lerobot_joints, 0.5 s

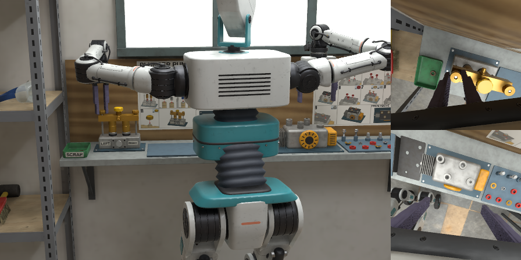R joints 13 100 7 122 -71 102 -147, 311 -402 221, 0 0 -100, 0 -100 0, 128. L joints 95 53 -85 65 -91 99 -151, 545 433 161, 0 0 -100, 29 -96 0, 27. Torso joints 328. Base. Camera -1679 457 631, 95 -18 -25, -19 -98 -1
{"right_j1.pos": 13.2, "right_j2.pos": 99.9, "right_j3.pos": 7.2, "right_j4.pos": 121.8, "right_j5.pos": -70.7, "right_j6.pos": 101.9, "right_j7.pos": -146.7, "right_grip.pos": 100, "left_j1.pos": 94.7, "left_j2.pos": 53.0, "left_j3.pos": -84.7, "left_j4.pos": 65.3, "left_j5.pos": -91.3, "left_j6.pos": 99.5, "left_j7.pos": -151.0, "left_grip.pos": 21, "t1.pos": 328.4, "forward.pos": 0.0, "left.pos": 0.0, "turn_left.pos": 0.0}

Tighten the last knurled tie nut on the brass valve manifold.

{"right_j1.pos": 13.2, "right_j2.pos": 99.8, "right_j3.pos": 7.2, "right_j4.pos": 121.8, "right_j5.pos": -70.7, "right_j6.pos": 101.9, "right_j7.pos": -146.7, "right_grip.pos": 100, "left_j1.pos": 94.2, "left_j2.pos": 52.9, "left_j3.pos": -83.8, "left_j4.pos": 65.2, "left_j5.pos": -91.8, "left_j6.pos": 99.8, "left_j7.pos": -130.0, "left_grip.pos": 33, "t1.pos": 328.4, "forward.pos": -0.1, "left.pos": 0.0, "turn_left.pos": 0.0}
